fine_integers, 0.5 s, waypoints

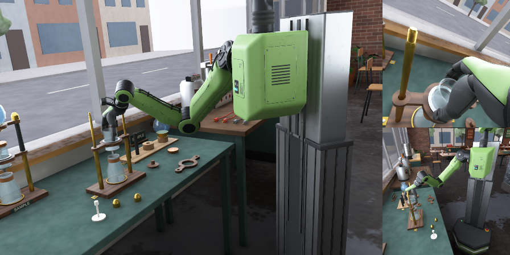R 528 -422 222, 15 0 -99, 35 -93 5, 67, tips 16 5 125, 24 87 125, 6 87 125, -10 42 62. Base. Camera 488 890 595, -22 -94 -28, -97 24 -7
52827,-42215,22191,30545,5637,2367,6654,1581,531,12454,2361,8690,12523,639,8680,12546,-1014,4205,6162,0,0,0

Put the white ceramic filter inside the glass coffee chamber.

52856,-42250,25429,30562,5358,2358,6598,1540,641,12455,2358,8723,12522,633,8680,12547,-1014,4005,6562,3,0,3
